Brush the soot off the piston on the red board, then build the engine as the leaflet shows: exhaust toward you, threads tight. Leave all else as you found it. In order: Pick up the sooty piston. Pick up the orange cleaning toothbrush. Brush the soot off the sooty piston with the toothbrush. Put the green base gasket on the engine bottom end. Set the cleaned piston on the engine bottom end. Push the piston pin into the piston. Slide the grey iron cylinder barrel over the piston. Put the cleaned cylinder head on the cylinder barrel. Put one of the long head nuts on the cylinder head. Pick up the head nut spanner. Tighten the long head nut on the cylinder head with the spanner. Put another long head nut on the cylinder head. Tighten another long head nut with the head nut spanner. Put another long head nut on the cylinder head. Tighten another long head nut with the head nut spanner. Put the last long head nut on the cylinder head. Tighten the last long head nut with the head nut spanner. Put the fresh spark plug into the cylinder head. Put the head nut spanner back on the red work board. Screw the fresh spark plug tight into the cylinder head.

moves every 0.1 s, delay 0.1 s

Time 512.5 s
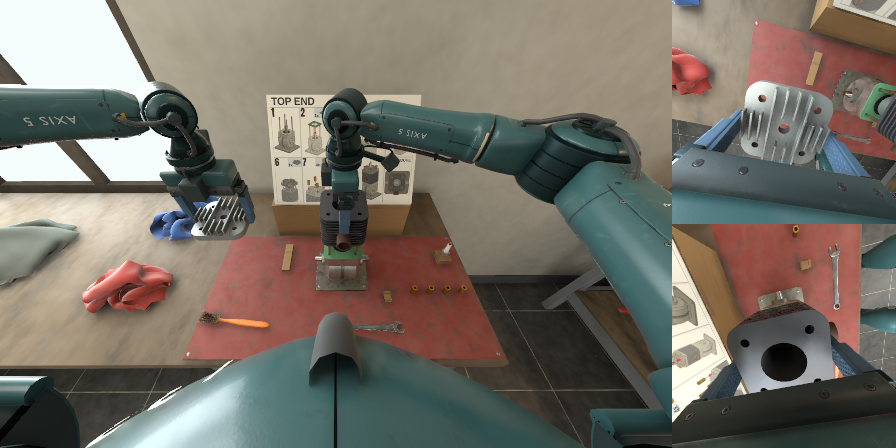C546 R503590343501600500502500400104e571537311 L440585333500600500600500500104e385517282 E500546

R500499499
R500499499
R500499499
R500499499
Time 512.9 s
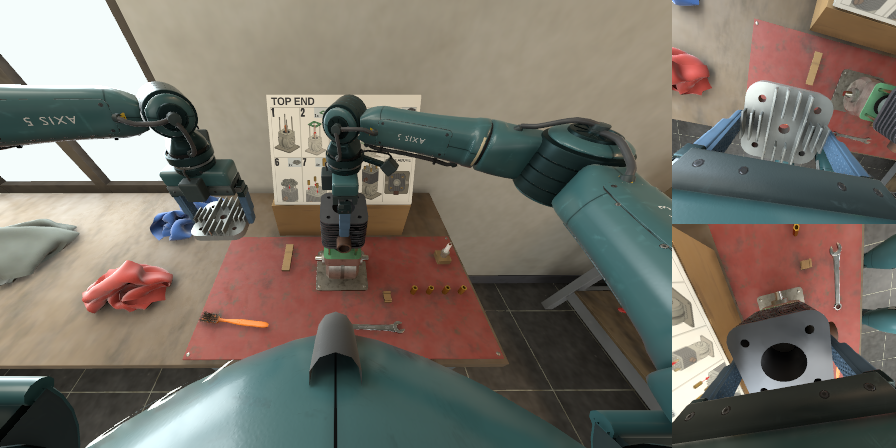C546 R503592343501600500502500400104e571538311 L440585333500600500600500500104e385517282 E500546

R500499498
R500499498
R500499499
R500499499
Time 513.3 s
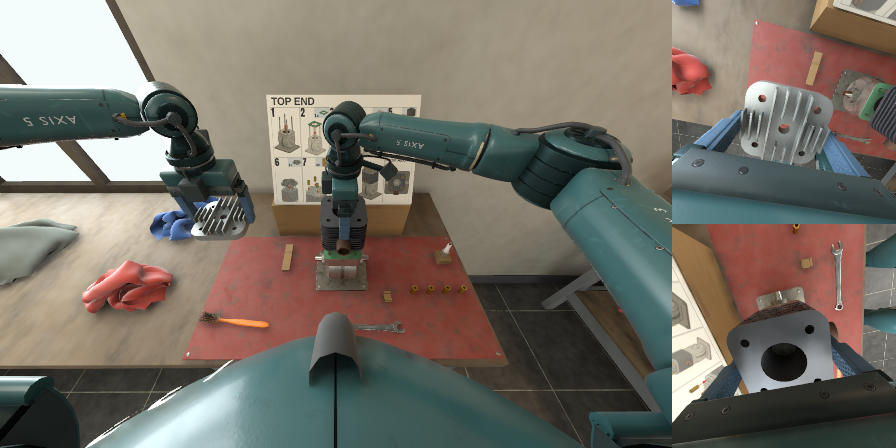C546 R503594343501600500502500400104e571539311 L440585333500600500600500500104e385517282 E500546

R500499499
R500499499
R500499499
R500499498
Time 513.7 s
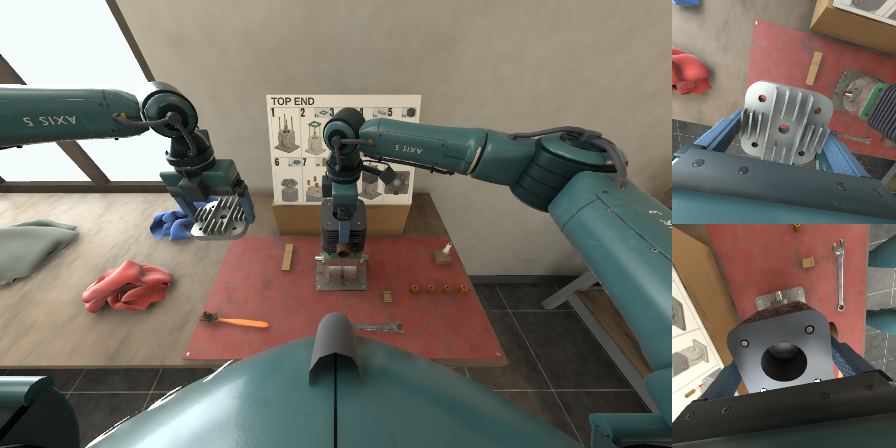C546 R503597343501600500502500400104e571540311 L440585333500600500600500500104e385517282 E500546

R500499498
R500499499
R500499499
R500499499
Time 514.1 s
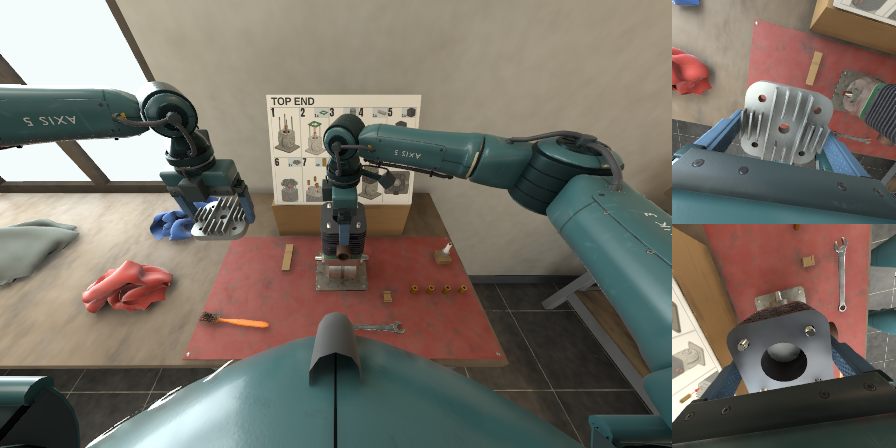C546 R503599343501600500502500400104e571541311 L440585333500600500600500500104e385517282 E500546

R500499499
R500499499
R500498499
R500499499
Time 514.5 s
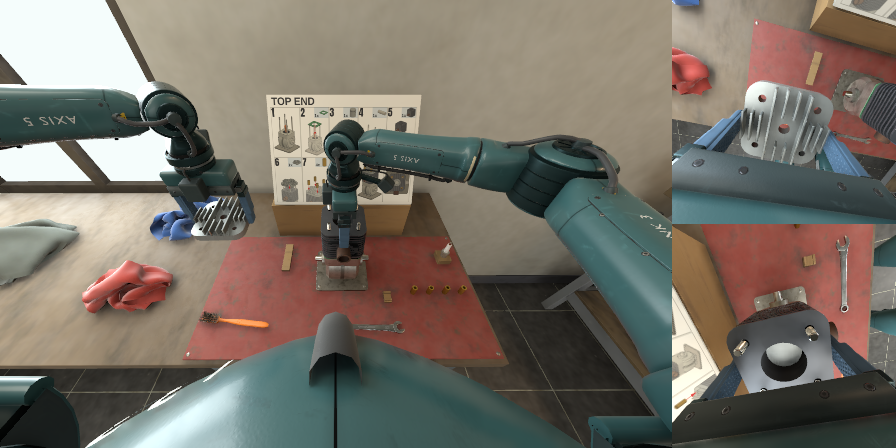C546 R503602343501600500502500400104e571543311 L440585333500600500600500500104e385517282 E500546

R500499499
R500499498
R500497498
hold
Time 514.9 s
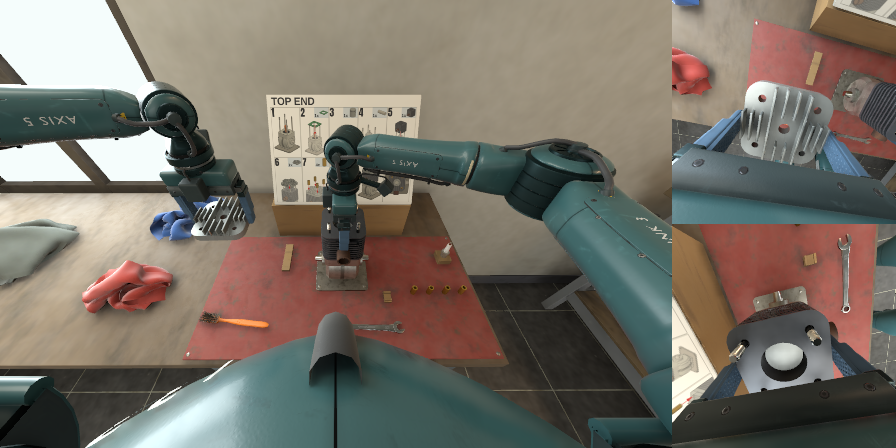C546 R503603343501600500502500400104e571544311 L440585333500600500600500500104e385517282 E500546

R500496499
hold
hold
R500494499500500500500
